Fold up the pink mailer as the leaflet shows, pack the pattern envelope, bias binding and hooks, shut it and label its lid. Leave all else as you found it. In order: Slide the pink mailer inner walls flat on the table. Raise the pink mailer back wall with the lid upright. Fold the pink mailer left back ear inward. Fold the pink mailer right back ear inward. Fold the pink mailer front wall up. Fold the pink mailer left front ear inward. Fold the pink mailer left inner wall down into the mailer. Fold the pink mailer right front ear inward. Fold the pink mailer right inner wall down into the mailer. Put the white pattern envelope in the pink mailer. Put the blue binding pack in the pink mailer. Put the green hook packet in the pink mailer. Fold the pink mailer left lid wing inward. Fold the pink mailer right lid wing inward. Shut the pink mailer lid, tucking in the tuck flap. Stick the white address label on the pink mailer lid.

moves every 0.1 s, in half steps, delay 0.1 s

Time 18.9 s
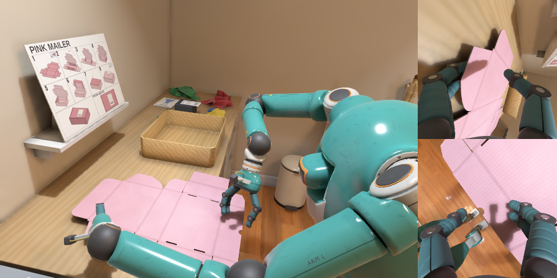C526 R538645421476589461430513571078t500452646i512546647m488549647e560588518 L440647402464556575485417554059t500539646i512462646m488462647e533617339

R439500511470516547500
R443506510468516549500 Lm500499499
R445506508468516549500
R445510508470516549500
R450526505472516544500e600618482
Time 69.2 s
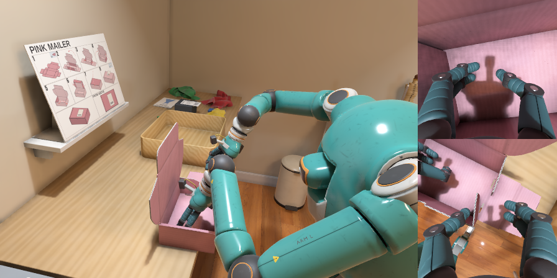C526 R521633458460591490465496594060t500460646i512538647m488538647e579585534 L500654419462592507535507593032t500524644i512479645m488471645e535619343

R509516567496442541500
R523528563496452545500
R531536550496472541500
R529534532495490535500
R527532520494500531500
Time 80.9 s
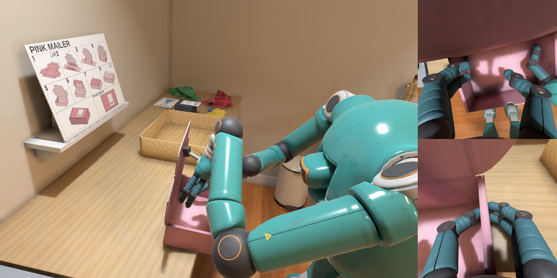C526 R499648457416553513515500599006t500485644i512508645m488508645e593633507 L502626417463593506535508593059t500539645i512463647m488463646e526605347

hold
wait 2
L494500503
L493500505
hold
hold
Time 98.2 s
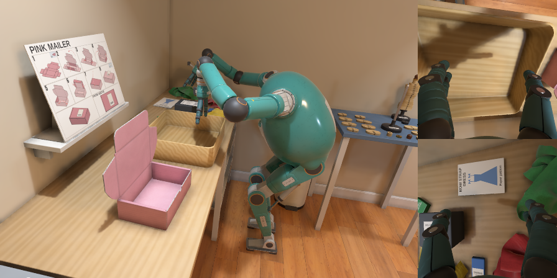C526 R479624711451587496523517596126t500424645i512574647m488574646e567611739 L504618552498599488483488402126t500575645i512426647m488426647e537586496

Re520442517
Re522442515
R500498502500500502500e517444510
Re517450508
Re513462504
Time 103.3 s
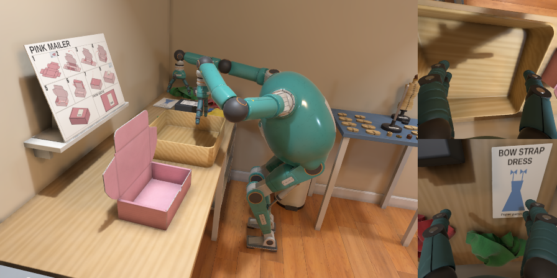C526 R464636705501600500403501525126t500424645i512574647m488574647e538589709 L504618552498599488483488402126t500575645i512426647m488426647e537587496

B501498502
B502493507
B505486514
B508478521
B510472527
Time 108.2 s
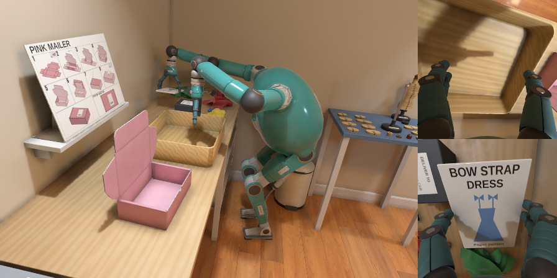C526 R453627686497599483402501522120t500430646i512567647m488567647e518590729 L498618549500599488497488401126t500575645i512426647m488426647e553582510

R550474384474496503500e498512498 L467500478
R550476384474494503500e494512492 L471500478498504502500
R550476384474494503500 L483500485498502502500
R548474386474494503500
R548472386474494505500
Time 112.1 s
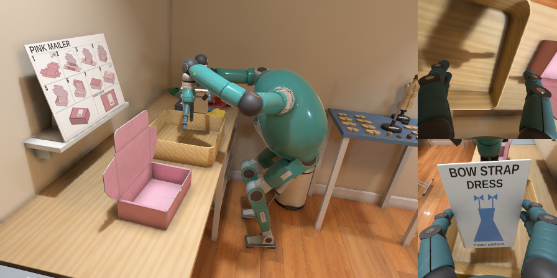C526 R497602574494559419400500507120t500430646i512567647m488567647e513600687 L490618533499599488493488401126t500575645i512426647m488426647e550581498

B498528495
B498529495
B498531495
B498533495
B498534494
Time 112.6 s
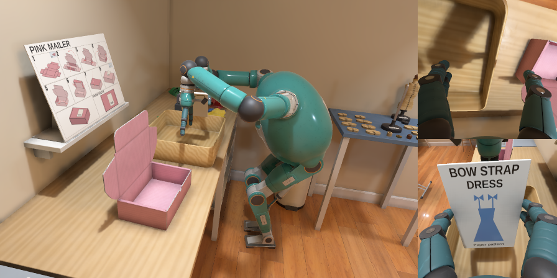C526 R497602560493559419400500509120t500430646i512567647m488567647e515600673 L489618519499599488491488401126t500575645i512426647m488426647e549581484

B498535494
B498536494
B497537494
B497538493
B497539493
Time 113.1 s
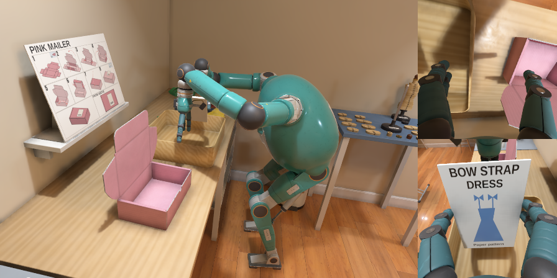C526 R496602544491559419401500511120t500430646i512567647m488567647e518600657 L488618503499599488488488401126t500575645i512426647m488426647e547581467

B498540493
B498541494
B497541494
B497541493
B497541493
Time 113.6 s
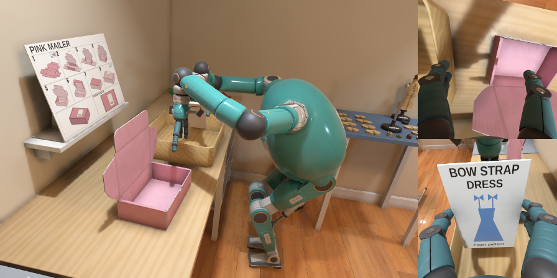C526 R496602525489559420401500514120t500430646i512567647m488567647e519600637 L486618484498599488486488402126t500575645i512426647m488426647e544581447

B498541493
B498540493
L500500500 B497540493
B497540493
B497540493
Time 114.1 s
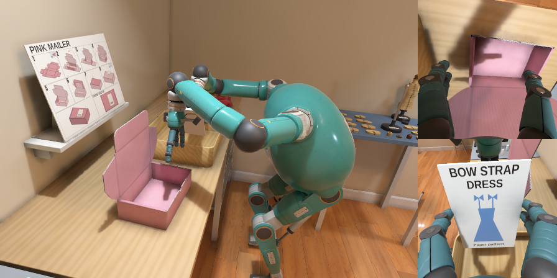C526 R494602506487559420401500516120t500430646i512567647m488567647e521600618 L483618466498599488483488402126t500575645i512426647m488426647e540581427

B497539494
B498538494
B498537494
B498536494
B497535494
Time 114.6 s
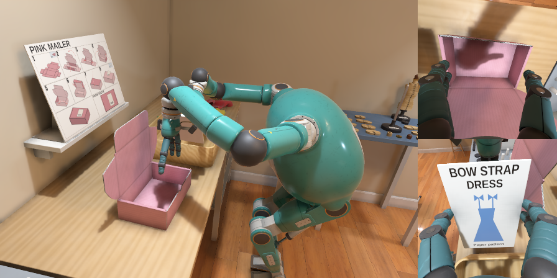C526 R492602489485559420402500519120t500430646i512567647m488567647e522600600 L481618448498599488481488403126t500575645i512426647m488426647e537581408

B497534494
B498532494
B498531495
B498529495
B498527496
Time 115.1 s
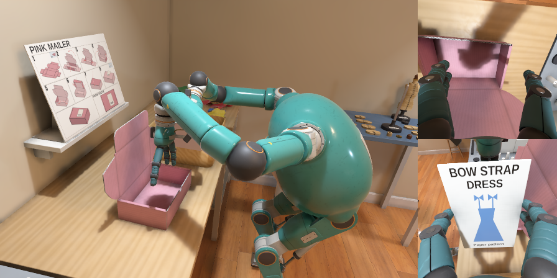C526 R491602473483559421402500521120t500430646i512567647m488567647e523600584 L478618433497599488479488403126t500575645i512426647m488426647e533581392

B498525496
B499524496
B499522496
B499520497
B498518497
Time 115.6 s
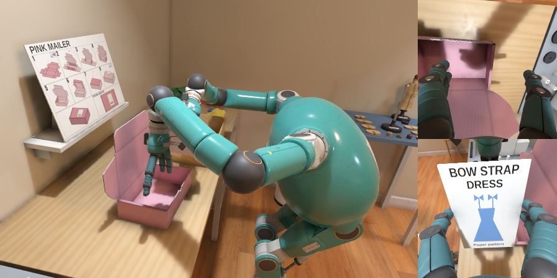C526 R489602462482559421403500522120t500430646i512567647m488567647e523600572 L476618422497599488477488403126t500575645i512426647m488426647e530581380

B499515497
B499513498
B499511498
B499509499
B500506499
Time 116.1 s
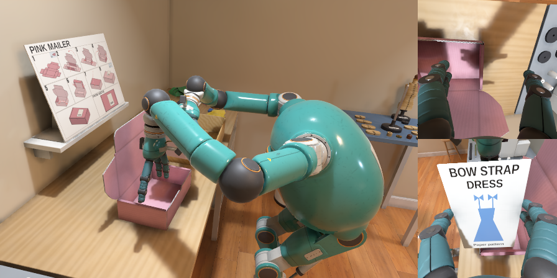C526 R488602455481559421403500523120t500430646i512567647m488567647e523600565 L475618415497599488477488404126t500575645i512426647m488426647e528581373

B500504499
hold
hold
hold
Re501492504
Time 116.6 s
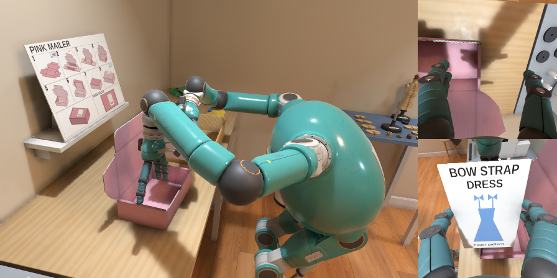C526 R488602454481559421403500524120t500430646i512567647m488567647e523600563 L474618414497599488476488404126t500575645i512426647m488426647e528581371

Re501472510
Re504460518
Re504460516
Re503468510
hold
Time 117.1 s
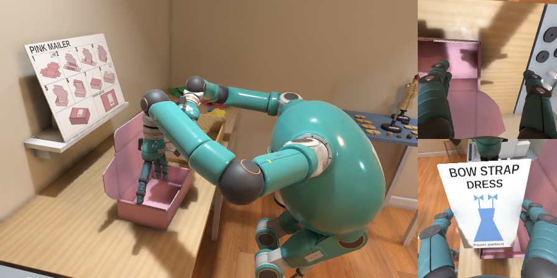C526 R488602454481559421403500524120t500430646i512567647m488567647e523593566 L474618414497599488476488404126t500575645i512426647m488426647e528581371

hold
hold
hold
R477522507 L495508509
R452544516500502500500 L490516519
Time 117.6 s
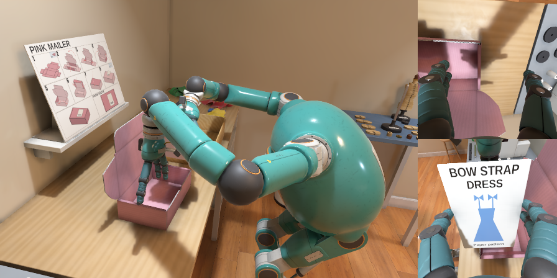C526 R487602454481559421403500523120t500430646i512567647m488567647e524591567 L474618414497599488476488404126t500575645i512426647m488426647e528581371

R442558520 L487522524
R446558519500502500500 L487522524
R466564515 L489520524500502500500
R485574512 L489518524
R497580508e508540513 L489520524
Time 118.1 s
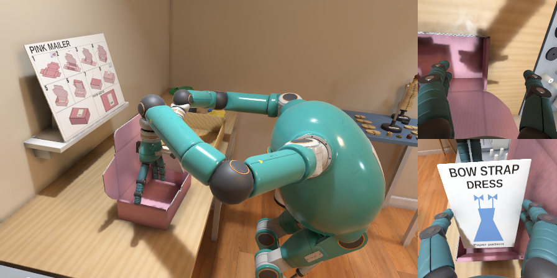C526 R475618458480559422403500525120t500430646i512567647m488567647e524601566 L471623420497599488476488404126t500575645i512426647m488426647e524584375

R501578508 L489520524
R501558510 L489520524
R503538510 L491520521
R501516506 L494512513
R500504502
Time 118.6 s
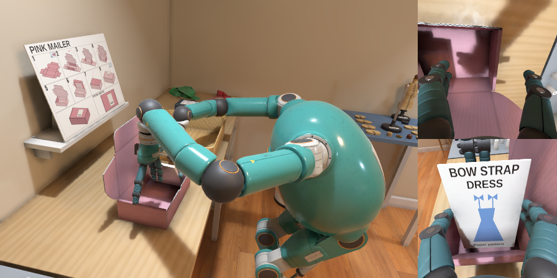C526 R475634460480559422403500525120t500430646i512567647m488567647e526610569 L468629426497599488476488404126t500575645i512426647m488426647e519587379

L500500500
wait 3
Rt500506501i500494501m500494501
R500496502t500501500i500500501m500500501 L500500502
R507486519t500499500i500502500m500502500
R511472535t500498500i500503500m500503500 L500502500
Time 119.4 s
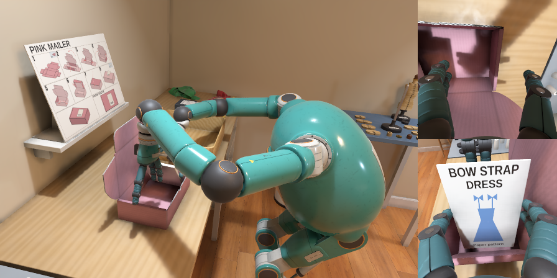C526 R475633461480559422403500525122t500428645i512568647m488568647e526611570 L468629427497599488476488404126t500575645i512426647m488426647e519587379

R509458539t500496500i500503500m500503500 L498512488
R508448531i500504500m500504500 L493526475
R507444525 L489542461
R510450529502500500500 L488552455
R529466549514494500500e513458537 L488556457
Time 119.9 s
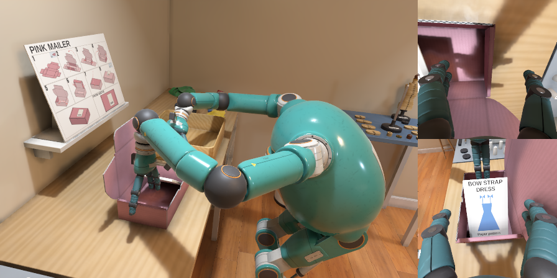C526 R478621470479559422403500525126t500424645i512573647m488573647e528605577 L466636420497599488476488404126t500575645i512426647m488426647e521588377

R549486568528488500500 L491558461
R558496577534484500500 L492560467
R559498579536484499500m500501500 L492556473
R547500583538484497500i500501500 L493536477
R536500588538484499500 L495512478
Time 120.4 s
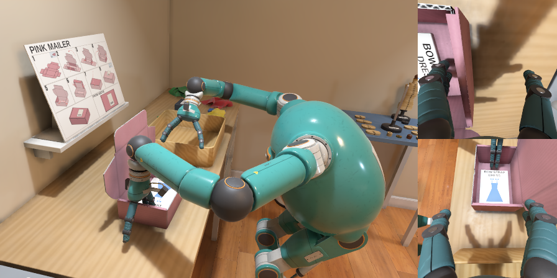C526 R491618489487577438401494513126t500424645i512573647m488574647e533595588 L464651411497599488475488404126t500575645i512426647m488426647e525593372

R518502594538484499500 L495500480
R504504596538484499500t500501501e516466518 L496492484
R490504596538484497500e511468511 L497462490e506478497
R480504595536484499500e509472507 L499426496
R478504596536484499500 L500402500
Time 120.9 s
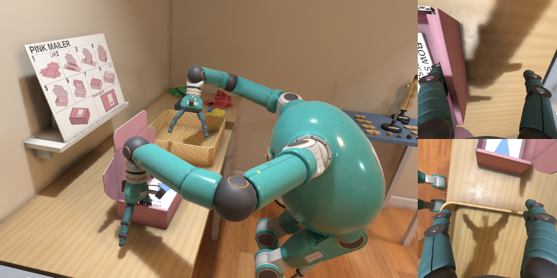C526 R494619512494593463400492498126t500425646i512574647m488574647e537586594 L463648407497599488475488404126t500575645i512426647m488426647e526592371

R478508596536486499500 L507404505500498500500t500496500i500504500m500504500
R478506594536486499500 L534430526504482499500t500488500i500512500m500512500
R478506594536486499500 L563462548508464499500t500488500
R480504593534486502500 L578478558508454499500t500490500i500510499m500509499
R481506587533486502500 L580480560508452501500t500493500i500510499m500509499
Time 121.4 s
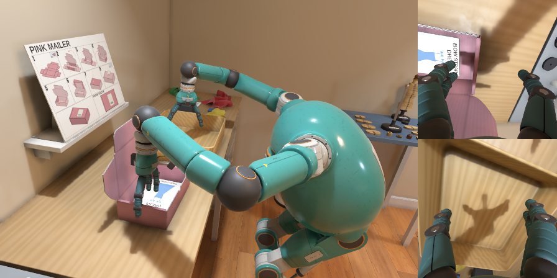C526 R487621541497600497402497480126t500425646i512574647m488574647e539581595 L472628414498600491493491401109t500564646i512437647m488438647e527585371

R489504556522492499500 L580480560508452501500t500494499i500510499m500510499
L580480560510452499500t500494500i500511500m500511500
R498500500 L580482560510454499500t500494500i500505500m500510500
L576482557508456499500t500493500i500506500m500505500
L547488534506472499500t500492500i500505500m500504500e506484499
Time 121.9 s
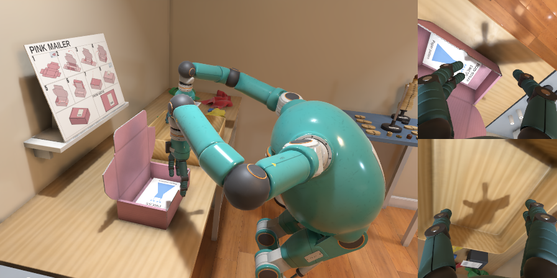C526 R485622551497599510403499475126t500425646i512574647m488574647e540580596 L494622430499600498535498406086t500554646i512450647m488452647e531582369

L516496512t500502500i500502500m500501500e504492499
Re502494502 L500500500502498498500t500499500i500505500m500506500e502496500
Lt500497500i500501500m500501500e500498500
Lt500494500i500501500
Lt500496500i500502500m500501500
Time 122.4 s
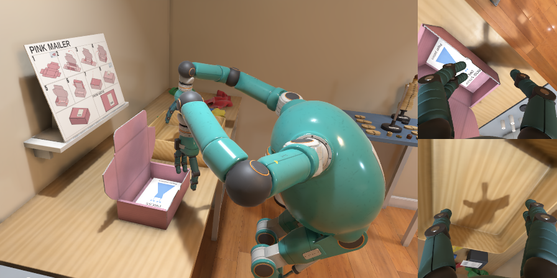C526 R485622551497599510403499475126t500425646i512574647m488574647e540579596 L498621433500600500543500410077t500549646i512455646m488456647e532580369

Li500499500m500499500 B501498497
L500500500t500498500i500503500m500503500 B504494493
Lt500499500i500499500m500499500 B507489487
B509484482
B512479477
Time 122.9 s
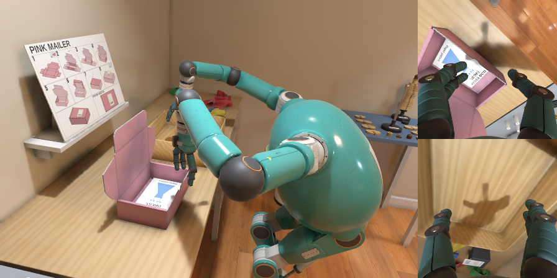C526 R485622558497599510402499478126t500425646i512574647m488574647e541579600 L495621440500600500541500409073t500546646i512456647m488456647e528580373

B514475472
B516472468
B517469465
B518466462
B519464460
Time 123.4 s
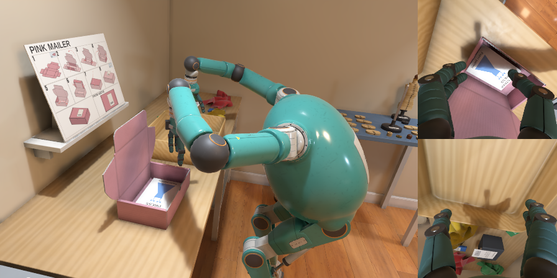C526 R490622588498599510401499489126t500425646i512574647m488574647e549579622 L486621470500600500530500405074t500546646i512455646m488455647e512580398

B520462458
B521461457
B521461456
B521462457
B520463458
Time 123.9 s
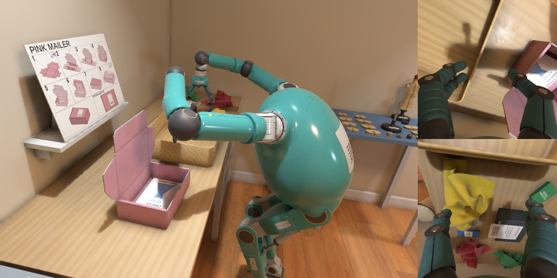C526 R502622629500599510400499505126t500425646i512574647m488574647e566579653 L479621513500600500514500401074t500546646i512455646m488455647e494580437

B519464460
B519466462
B517469465
B515472468
B514476472
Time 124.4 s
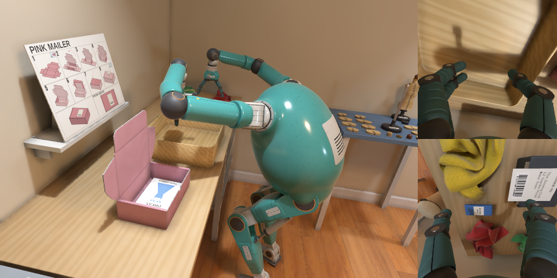C526 R518622664501599510402499519126t500425646i512574647m488574647e585579679 L478621553500600500500500400074t500546646i512455646m488455647e482580476

B512480477
B509484482
B506488487
B504493492
hold
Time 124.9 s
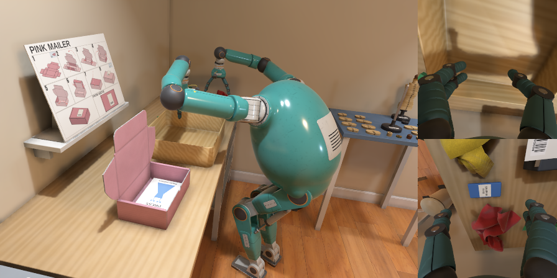C526 R528622681502599510404499526126t500425646i512574647m488574647e597579692 L481621572500600500493500400074t500546646i512455646m488455647e478580498

hold
hold
hold
L501500502
hold
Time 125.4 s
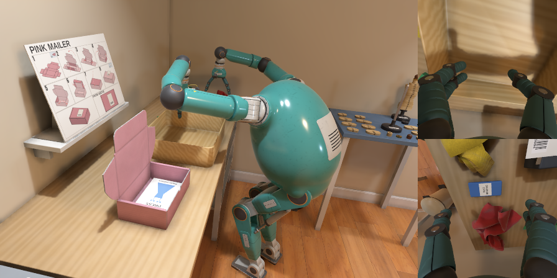C526 R528622681502599510404499527126t500425646i512574647m488574647e598579692 L480621572500600500493500400074t500546646i512455646m488455647e478580499

hold
R500508500 L480488540
R502516499 L460476583
R501522502 L450472603500494500500e474502608
R501520502 L449476601502486499500e486486601
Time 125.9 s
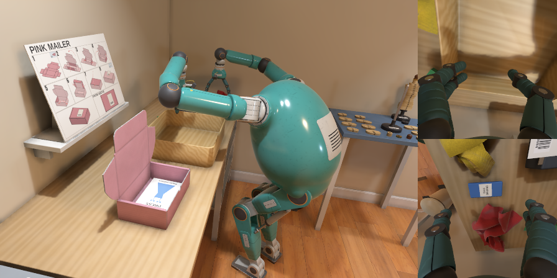C526 R528623681502599510404499527126t500425646i512574647m488574647e598580693 L476619581500600500493500400074t500546646i512455646m488455647e474581509

R502518499 L450484600503476498500e494486598
R502518499 L449500601503466498500
R500522500 L449524599503460498500
R500520500 L451540595503456498500
R502520499500498500500 L453552591505444496500
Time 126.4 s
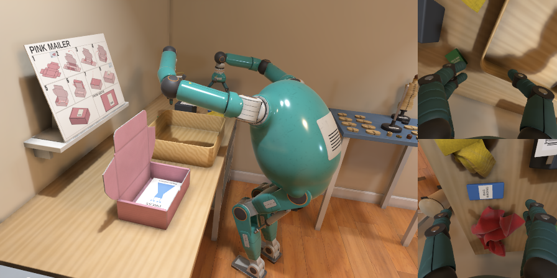C526 R528629681502599510404499527126t500425646i512574647m488574647e599583693 L462618610503600502521501402074t500546646i512455646m488455647e473581536

R502518499 L455558587505434494500
R502518499 L456560584505430494500
R502518499 L461556577506434495500
R501512502 L475538549503456498500
L489514516503482500500
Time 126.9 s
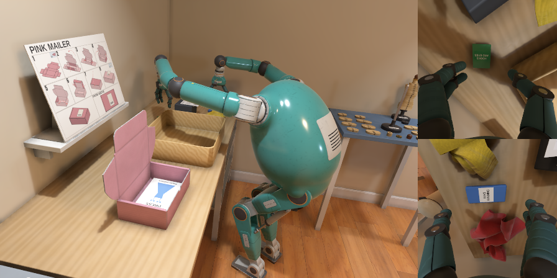C526 R529634681502599510403499526126t500425646i512574647m488574647e599585694 L451633632507599508570501428074t500546646i512455646m488455647e477587559

L496500501
hold
hold
R500500500
hold
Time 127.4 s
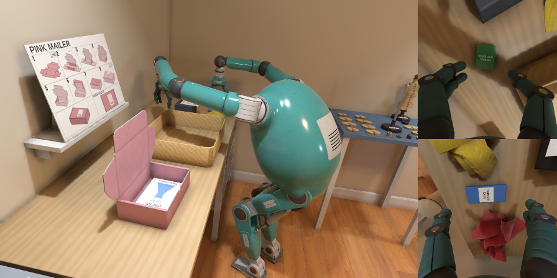C526 R529634681502599510403499526126t500425646i512574647m488574647e599585694 L451633633506599509572502431074t500546646i512455646m488455647e478588561

hold
R499498498
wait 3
R500536500 L502536509500506500500
R500570500 L503572518500510500500e504532515
R500586500 L503592518499508498500e505540514
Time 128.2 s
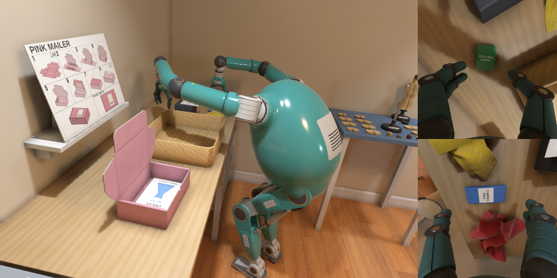C526 R528636680502599510403499526126t500425646i512574647m488574647e599586694 L451636634506599509571502430074t500546646i512455646m488455647e478589561

R500578500 L500582510500506500500e502536506
R502560499 L500562503
R500536500 L498534501
R500516500 L500514500
hold
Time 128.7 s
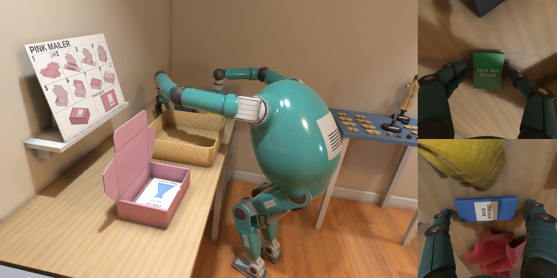C526 R528654680502599510403499526126t500425646i512574647m488574647e600595695 L451654636507599508568502426074t500546646i512455646m488455647e479598563

L500500500
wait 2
Rt500500499
Rt500505500i500494500m500495500 Lt500496500i500505500m500505500
hold
Rt500505500 Lt500496500i500505500m500505500
Rt500504500i500496500m500497500 Lt500496500i500505500m500505500
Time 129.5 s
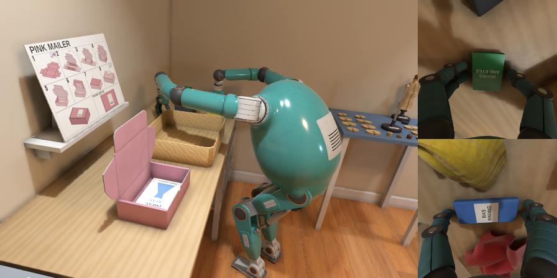C526 R529655680502599510403499526124t500428646i512570647m488570647e600595695 L451655636506599508568502427068t500543646i512458646m488458647e479598563

Rt500504500i500496500m500497500 Lt500495500i500505500m500505500
Rt500504500i500495500m500497499 Lt500495500i500505500m500505500
Rt500504500i500495500m500497499 Lt500495500i500505500m500505500
Rt500504500i500495500m500497499 Lt500495500i500505500m500505500
Ri500495500m500495500 Lt500495500i500505500m500505500
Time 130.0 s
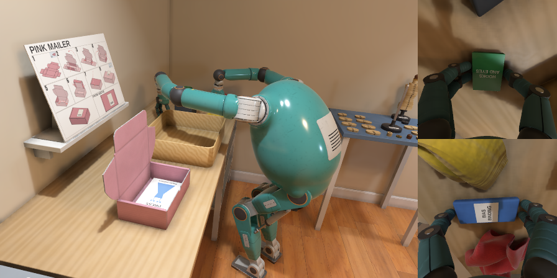C526 R529655680502599510403499526115t500433645i512565647m488565647e600595695 L451655636506599508568502427055t500537646i512465647m488465647e479598563

Rt500503500i500495500m500495500 Lt500495500i500505500m500505500
Rt500503500i500494500m500495500 Lt500499500i500501500m500501500
Ri500494500m500499500 Lt500496499i500502500m500502500
Rt500499500i500494500 Lt500492498i500505499m500505499
Rt500503501i500497501m500497501 Lt500490498i500507499m500507499
Rt500508502i500495502m500494501
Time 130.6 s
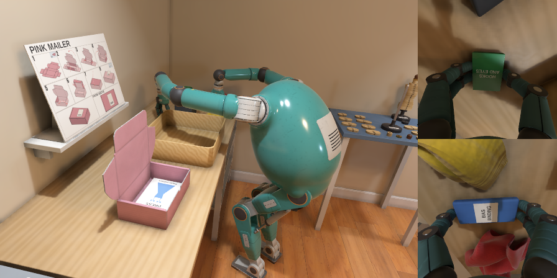C526 R528655680501599510403499526108t500435645i512560646m488560646e600595695 L451655636506599508568502427048t500533646i512468647m488468647e479598563

Rt500512502i500493502m500492501 Lt500491498i500508498m500508498
Rt500510502
Rt500510501i500491501m500491501
R500496500 L500494500t500490498i500507499m500507499
R500484500 L500484500
R498460501 L500458500
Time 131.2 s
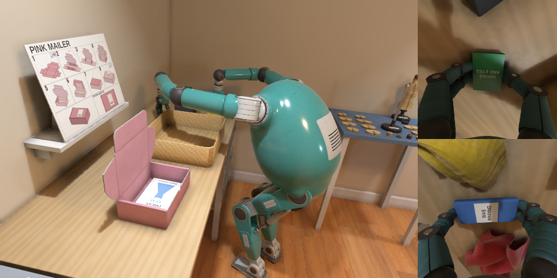C526 R529654680502599510403499526104t500438646i512559646m488559647e600595695 L451654636506599508568502427047t500533645i512469646m488469646e479598563

R500430500e495462496 L500430500
R497422490500484500500e494458495 L514416485500514500500
R492436476502456499500e494470495 L537420459500540500500
R488452464502434499500e491480494 L555428441500558500500
R488456461499428498500e491482494 L560432434500564500500
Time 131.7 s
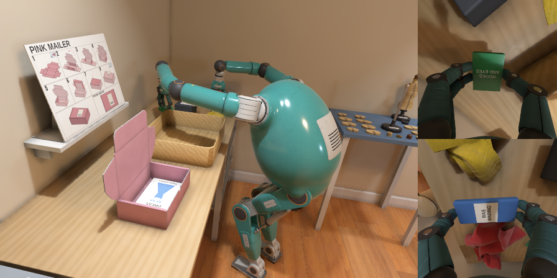C526 R528639678500599511401499512104t500437645i512559646m488559647e599587694 L455637632507599508558502418047t500533645i512469646m488469647e477590559

R487452457499428498500e487480492 L563434435500566500500
R485452451500428500500e480482490 L563442435499566498500
R480458437500426500500e470486487 L564454432499566498500
R475476424500428500500e461490482 L567468429499566498500e495476441
R470504410500440500500 L572486426499564498500e497474437
